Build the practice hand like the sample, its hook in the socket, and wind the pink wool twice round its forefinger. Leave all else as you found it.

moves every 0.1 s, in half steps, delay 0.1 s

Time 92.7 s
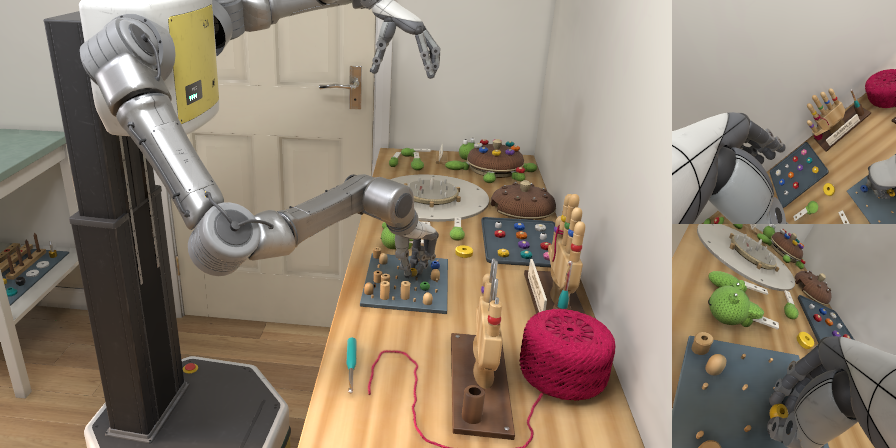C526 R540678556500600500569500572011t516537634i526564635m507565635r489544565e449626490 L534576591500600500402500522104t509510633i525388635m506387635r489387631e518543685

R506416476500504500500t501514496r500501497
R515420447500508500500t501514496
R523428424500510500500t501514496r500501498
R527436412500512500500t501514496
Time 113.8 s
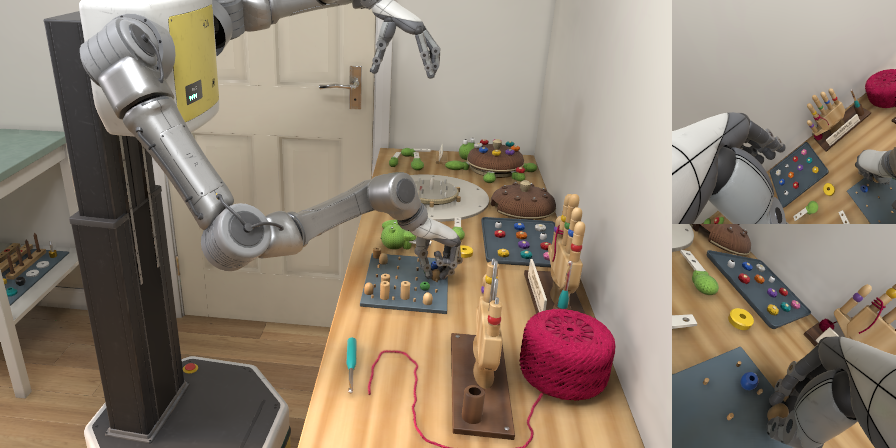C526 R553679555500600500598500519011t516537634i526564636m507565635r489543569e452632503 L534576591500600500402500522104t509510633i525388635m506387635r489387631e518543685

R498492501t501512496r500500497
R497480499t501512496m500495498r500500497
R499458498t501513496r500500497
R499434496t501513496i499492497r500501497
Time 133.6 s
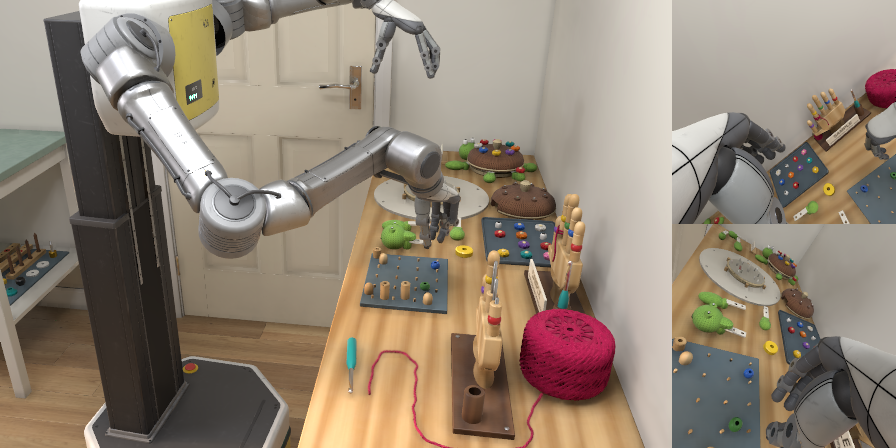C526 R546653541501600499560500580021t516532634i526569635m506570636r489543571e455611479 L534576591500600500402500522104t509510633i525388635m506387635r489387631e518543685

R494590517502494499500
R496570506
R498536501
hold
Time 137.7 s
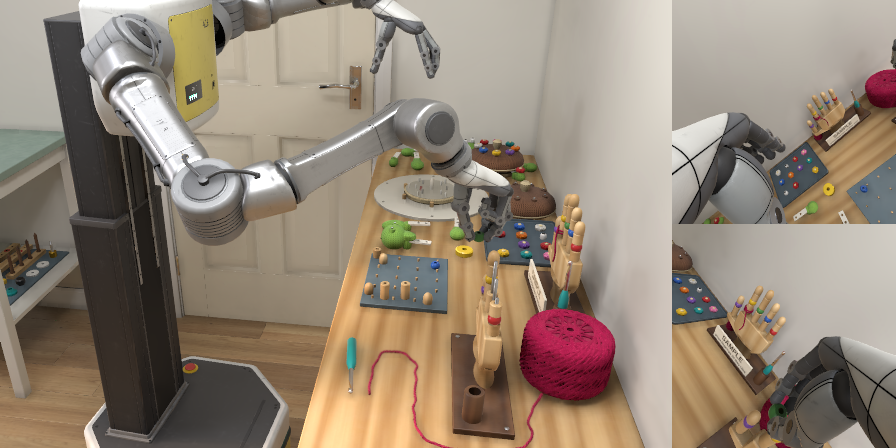C526 R559624490502600501598497522011t516537634i526565636m507564635r489547560e450598467 L534576591500600500402500522104t509510633i525388635m506387635r489387631e518543685

R517488429499530498500t499514496
R510506455500520500500t499514496
R504516479498510501500t499514496
R500510494497504499500t499514495
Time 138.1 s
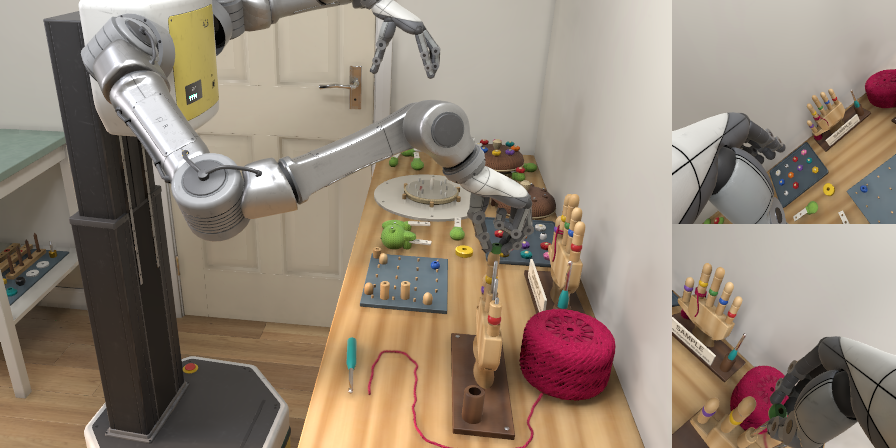C526 R563623477503600501600497503011t516537634i526565636m507564635r489547560e451596466 L534576591500600500402500522104t509510633i525388635m506387635r489387631e518543685

Rt499514495
Rt499514496m500494498
Rt499514496i498492497
R497500503t499514496
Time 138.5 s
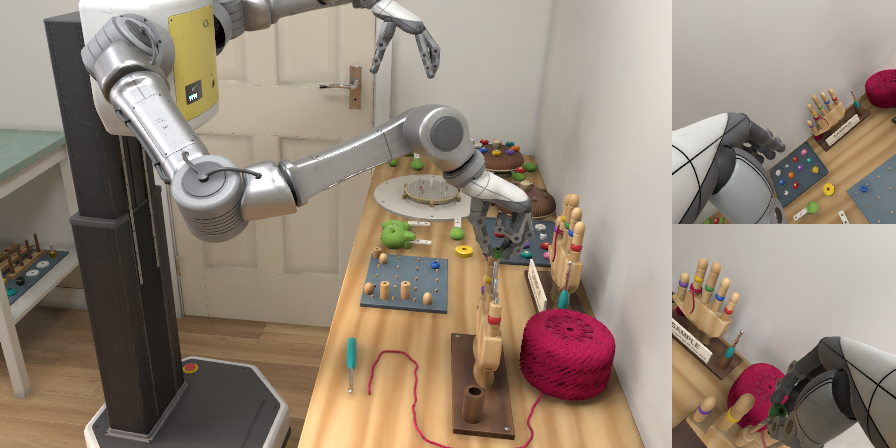C526 R563624477503600500600497502011t516537634i526565636m507564636r489547560e451597466 L533576591500600500402500522104t509510633i525388635m506387635r489387631e518543685

R496502501502500499500t499514495
R496504501504500499500t498510497i499494498m500496498
R496506501t498510497
R499506503t498510497
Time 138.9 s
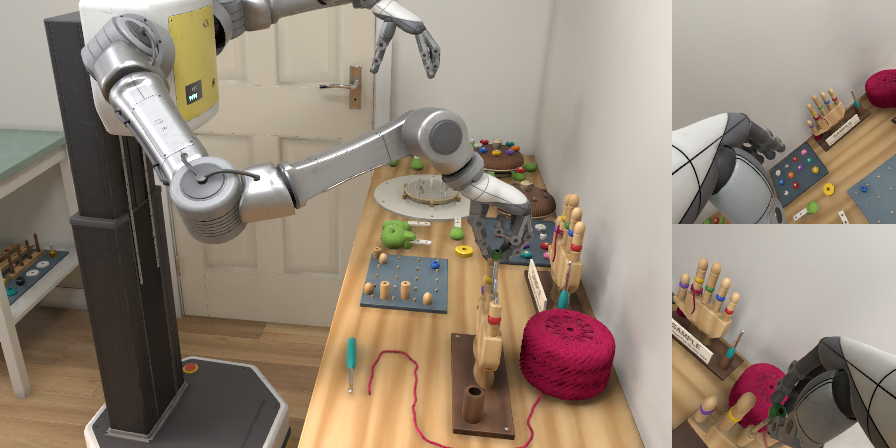C526 R563625477504600502600496502012t516537634i526565635m507564636r489547560e450598466 L534576591500600500402500522104t509510633i525388635m506387635r489387631e518543685

R499506503t498510497
R499504503t498510497
R497504503t498510497
R496502501t498510497
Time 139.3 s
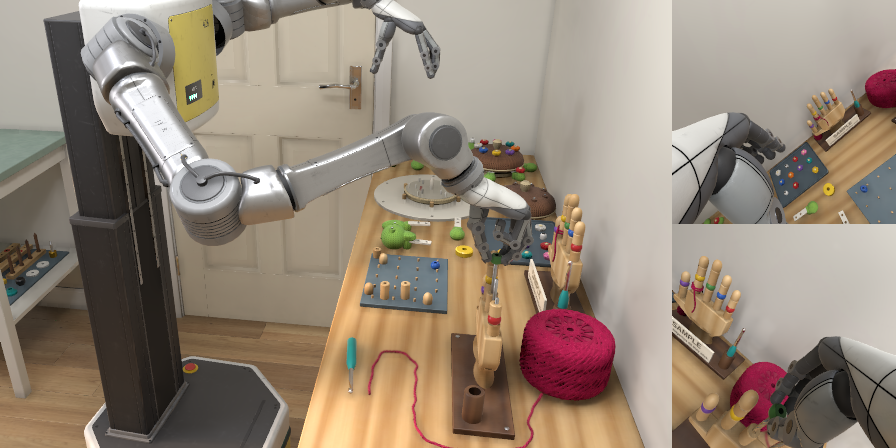C526 R563627477504600502600496502012t516537634i526565635m507564635r489547560e450598466 L534576591500600500402500522104t509510633i525388635m506387635r489387631e518543685

Rt498510497
R498498501t498510497
R499498503t498510497
Rt498510497
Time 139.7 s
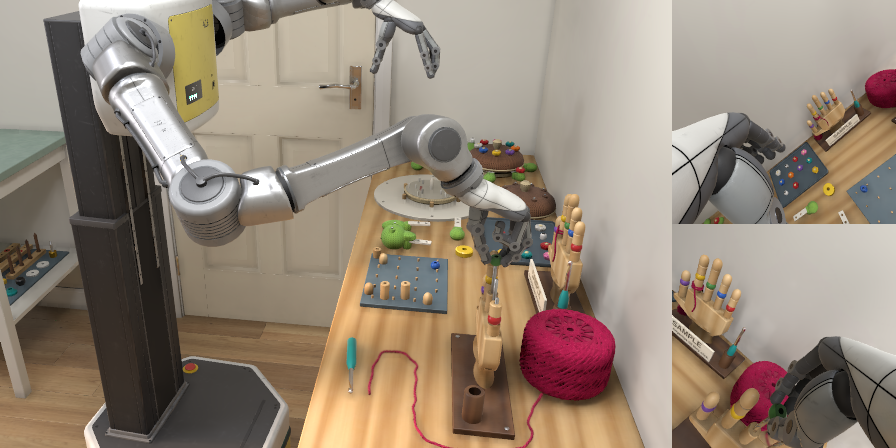C526 R563627477504600502600496502012t516537634i526565635m507564635r489547560e450599466 L533576591500600500402500522104t509510633i525388635m506387635r489387631e518543685

Rt498510497
R499500503t498510497
R499512503t497510497
R496528501t497510497
R496542501t497510497
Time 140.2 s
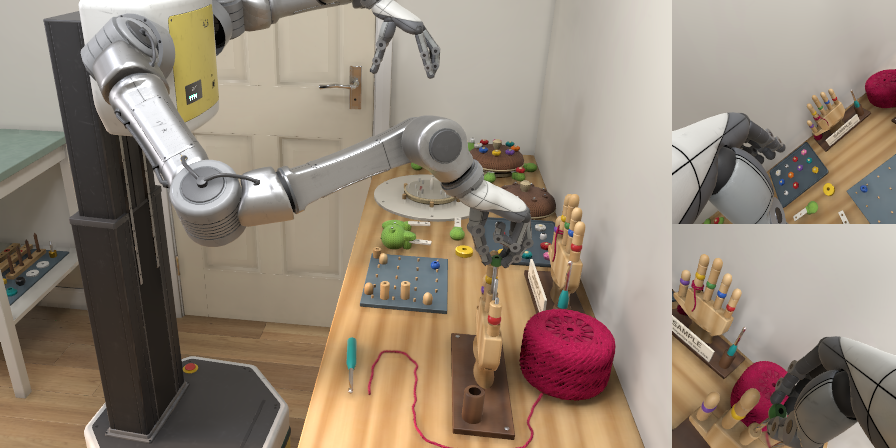C526 R563628477504600502600496502012t516537634i526565635m507564635r489547560e450599467 L533576591500600500402500522104t509510633i525388635m506387635r489387631e518543685

R498550501t497510497
R499544503t497510497
R499530503500500500500t498507498i499495499m500497499
R497518503t499502500i500498500m500499500
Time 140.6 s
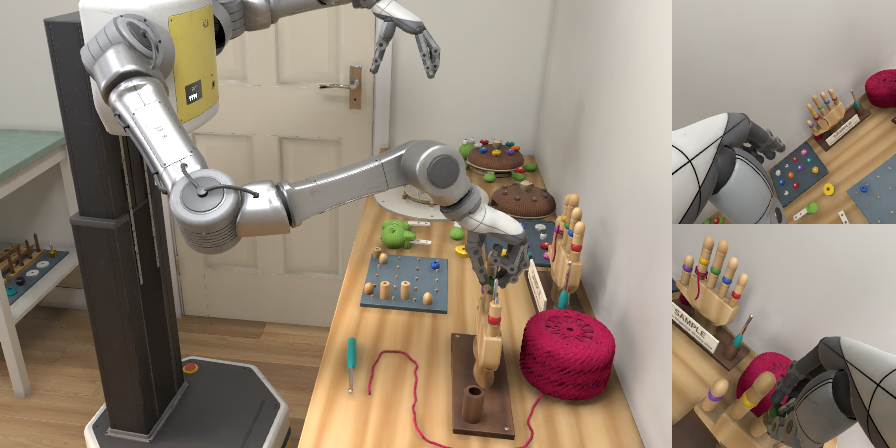C526 R563638477504600502600496502012t516537634i526565635m507564635r489547560e449604469 L534576591500600500402500522104t509510633i525388635m506387635r489387631e518543685

R496508501t500499500i500501500m500501500
hold
Ri500501500m500501500
Rt500499500i500501500m500501500
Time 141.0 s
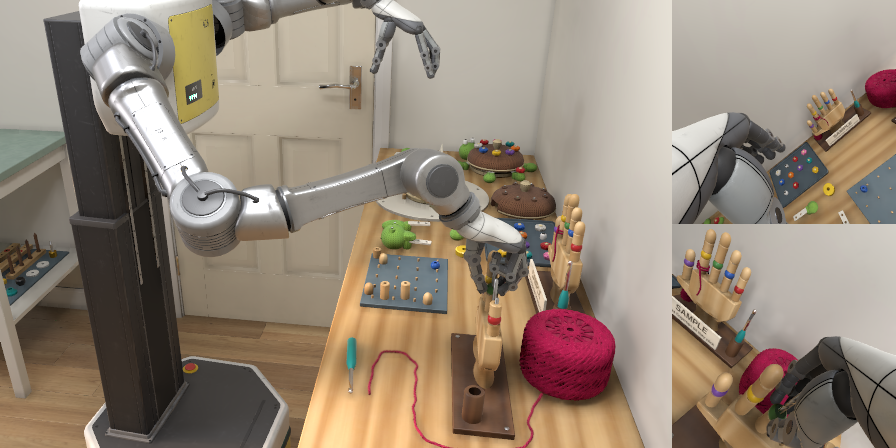C526 R563641477503600502600497502015t516535635i526566636m507565636r489547560e448605469 L533576591500600500402500522104t509510633i525388635m506387635r489387631e518543685

Rt500497500i500503500m500503500
Rt499496499i500504499m500504499
R499494503t500498500i500502500m500503500r500499502
R499474503r500498505
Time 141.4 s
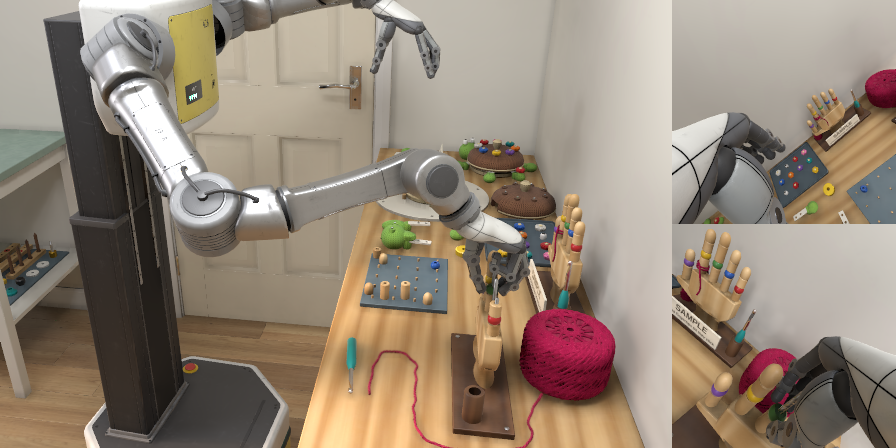C526 R563641477503600502600497502020t516532634i526569635m507568635r489547560e448605469 L534576591500600500402500522104t509510633i525388635m506387635r489387631e518543685

R499450503r500499506
R494422502r500499506
R489404504r500499505
R461418511500496500500r500498504
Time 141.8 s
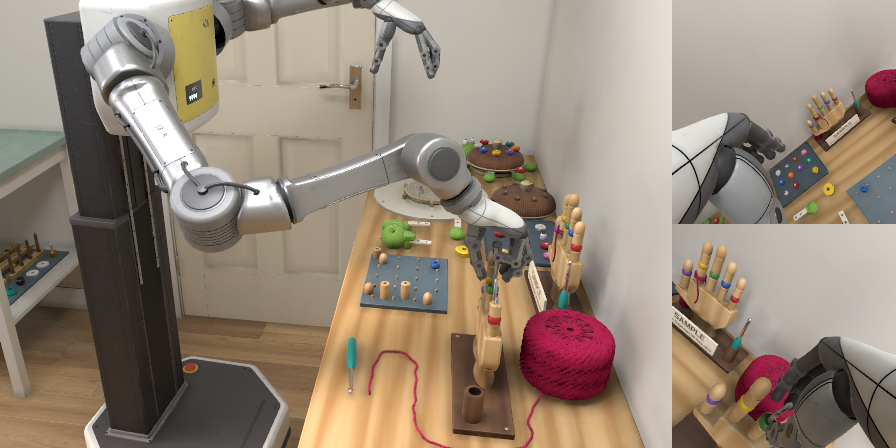C526 R563632477504600502600496502022t515532634i526570636m507570636r489545566e449601467 L534576591500600500402500522104t509510633i525388635m506387635r489387631e518543685

R430456524499490503500r500499503
R426500547499486503500
R441534569501484502500r500500501
R459556585501486502500
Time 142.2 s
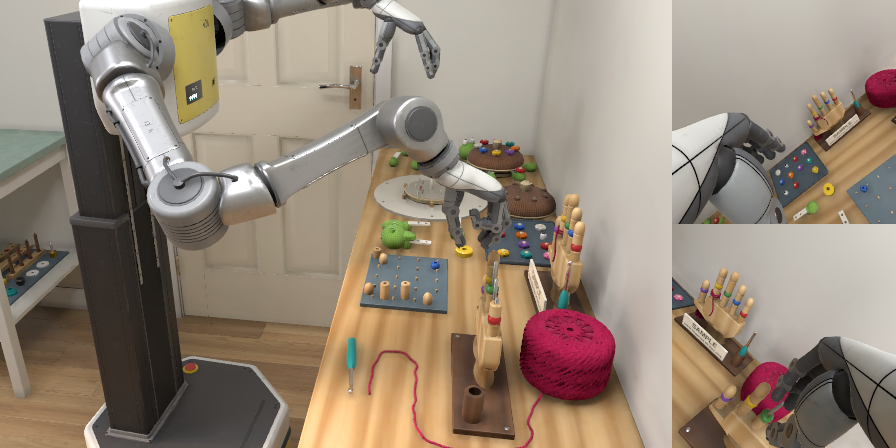C526 R552622482503600501600497508022t515532634i526570636m507570636r489544571e442599462 L533576591500600500402500522104t509510633i525388635m506387635r489387631e518543685

R469564590499486503500
R476564591499486503500
R475562589501486502500
R473560588501486502500
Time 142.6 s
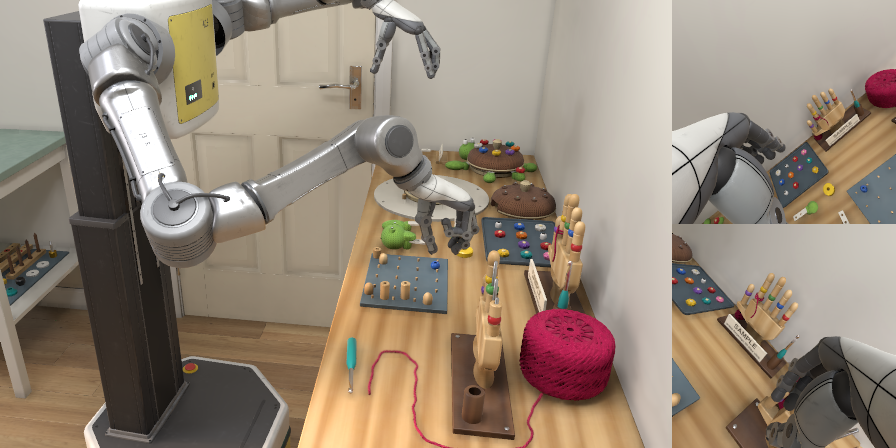C526 R544635499502600501598498518022t515532634i526570636m507570636r489544571e438608465 L534577591500600500402500522104t509510633i525388635m506387635r489387631e518543685

R472562587501488502500
R475562588500488500500
R475562588500486500500
R475564588498486501500
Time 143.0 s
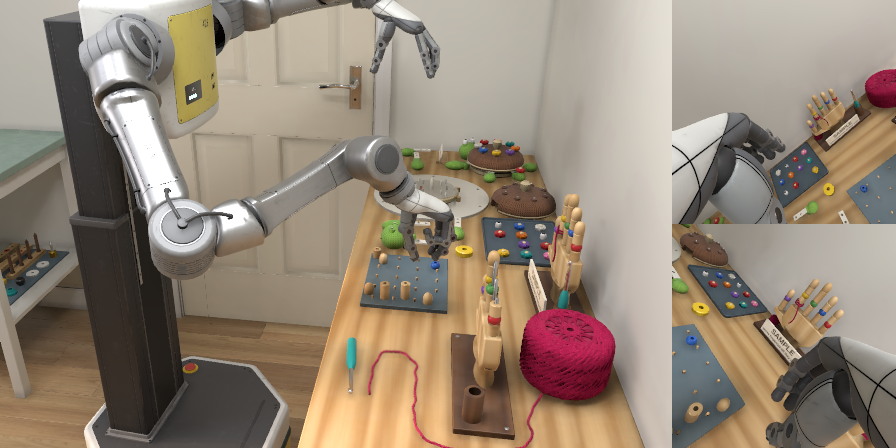C526 R539648517501600501596499527022t515532634i526570636m507570636r489544571e437618472 L533576591500600500402500522104t509510633i525388635m506387635r489387631e518543685

R476566581499488503500
R483560559500492500500
R488552535500494500500
R493532516
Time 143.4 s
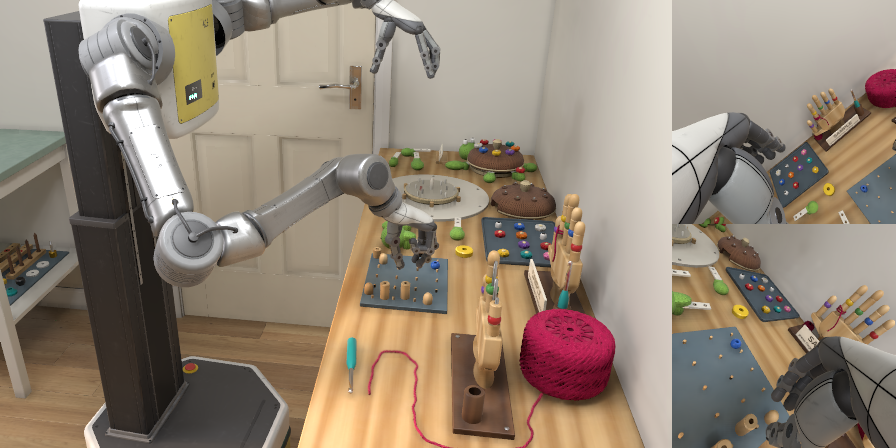C526 R535661533500600500594500535022t515532634i526570636m507570636r489544571e436626480 L534576591500600500402500522104t509510633i525388635m506387635r489387631e518543685

hold
R498500501
hold
hold
hold
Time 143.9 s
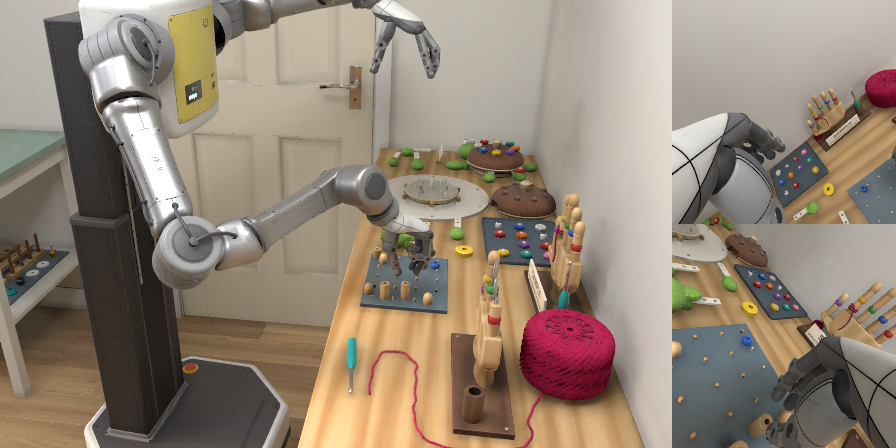C526 R534666535500600500593500536022t515532634i526570636m507570636r489544571e435628482 L534576591500600500402500522104t509510633i525388635m506387635r489387631e518543685

R498514501
R498532501
R498540501
R498534501
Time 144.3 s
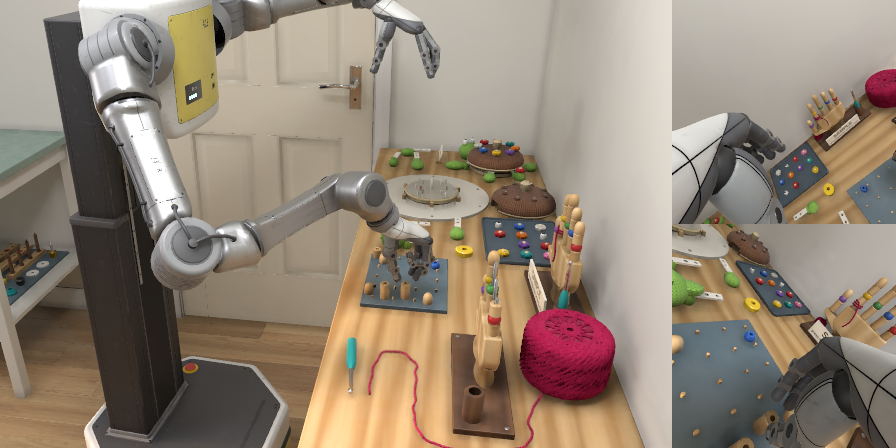C526 R534670535500600500593500536022t515532634i526570636m507570636r489544571e435629483 L534576591500600500402500522104t509510633i525388635m506387635r489387631e518543685

R498522501
R498510501t500502500i500497500m500497500
R498504501t501506500i500494500m500494500
Ri500494500
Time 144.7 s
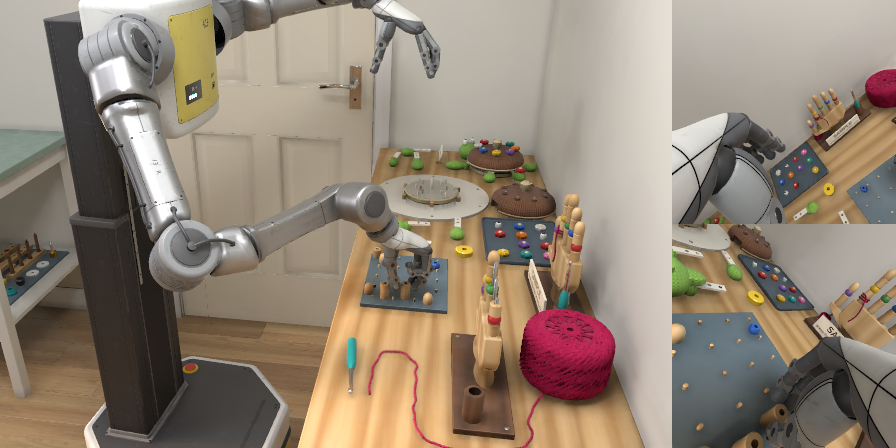C526 R534675535500600500593500536019t516533634i526568636m507568636r489544571e433631484 L534576591500600500402500522104t509510633i525388635m506387635r489387631e518543685

R498500501t501505500i499494500m500494500
Rt500500499i499493499m500499499
Rt501505498i499497499m500497498
Rt501512496i499497498m500495497r500500498
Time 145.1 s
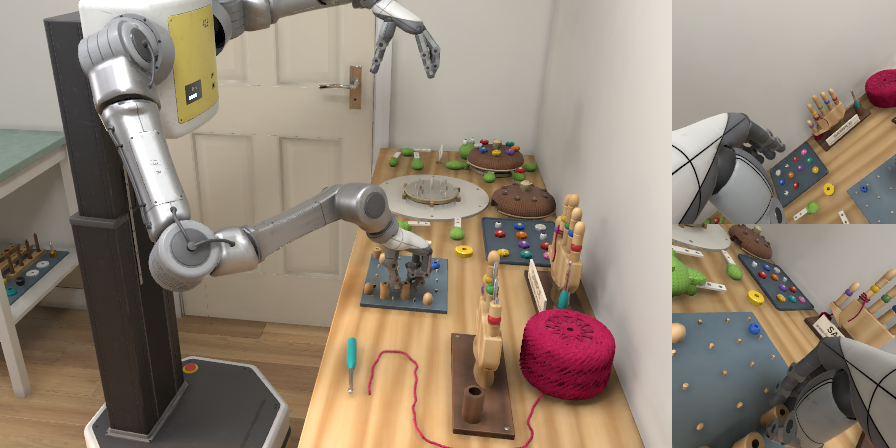C526 R534675535500600500593500536013t516534635i526562636m507565636r489544571e433631484 L534576591500600500402500522104t509510633i525388635m506387635r489387631e518543685

Rt502516495i499497498m500494497r500500497
Rt501512497m500495498r500500497
R498492501t501511498r500500497
R498478501t501511498i499495499m499494498r500500497
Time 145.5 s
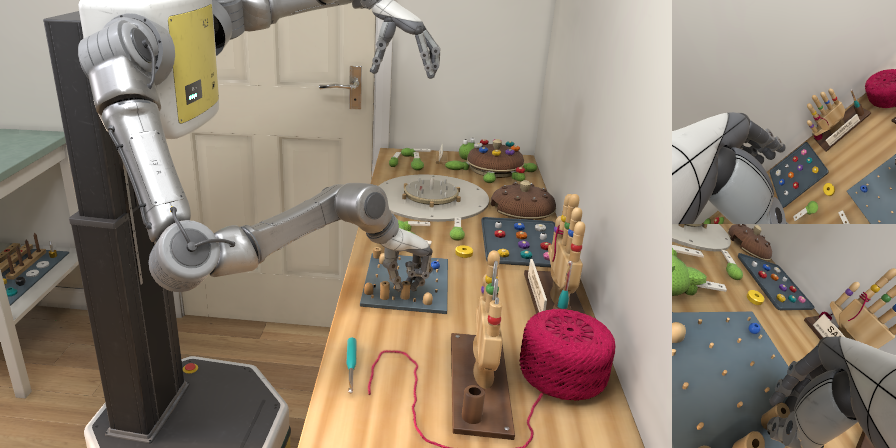C526 R534675535500600500593500536011t516537634i526563635m507565635r489544568e433631484 L534576591500600500402500522104t509510633i525388635m506387635r489387631e518543685

R497454499t501511497r500500497
R498426494500502500500t501511496i499494498m499493497r500500497
R506412476500504500500t501511496m500493497r500501497
R513410452500508500500t500512496r500501497
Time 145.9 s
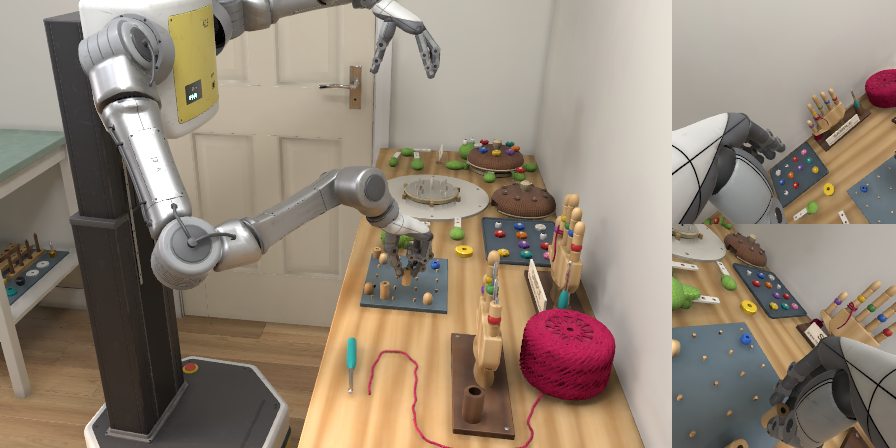C526 R534664534501600500594499535010t516537634i526563636m506564635r489544564e435628482 L534576591500600500402500522104t509510633i525388635m506387635r489387631e518543685

R519416430500510500500t501514496i499493498r500501497
R521422418502512499500t501514496r500501498
R522426414502514499500t500514495m500493497r500501499
R522426414499514498500t500514495r500502499
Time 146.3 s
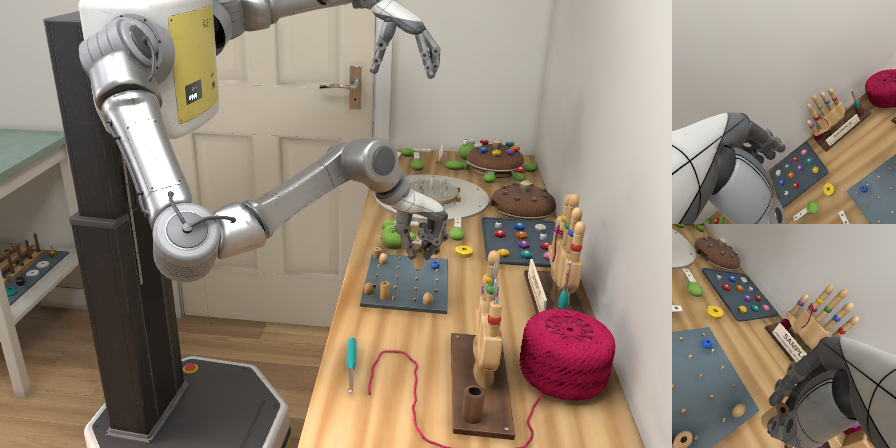C526 R539647519501600501596499528010t516538634i527563636m507564635r489545561e438619474 L534576591500600500402500522104t509510633i525388635m506387635r489387631e518543685

R522426414497512499500t500513495
R522428414500512500500t500513496i498492497
R524428415500514500500t500513496
R523428413499514498500t500513496
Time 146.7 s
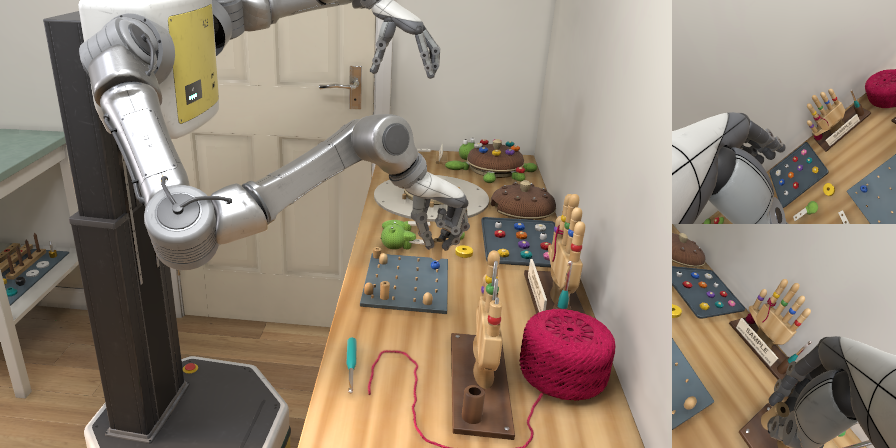C526 R544632501501600501598498519010t516537634i527563636m507564635r489547560e439609466 L534576591500600500402500522104t509510633i525388635m506387635r489387631e518543685

R526426414499514498500t500514496i498493498
R531428416499514498500t500514496
R545446430499514498500t500514496
R565470448499514498500t500514495i498493497
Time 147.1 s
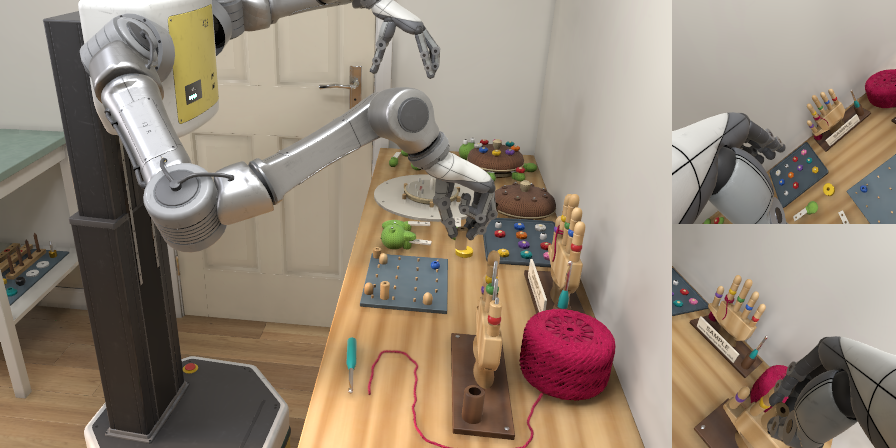C526 R551618483502600501600498509010t516537634i526563636m507564635r489547560e442599462 L533576591500600500402500522104t509510633i525388635m506387635r489387631e518543685

R566498471497512499500t500514495
R545518489t500514495
R521524498t500514496
R503514503499500498500t500513496
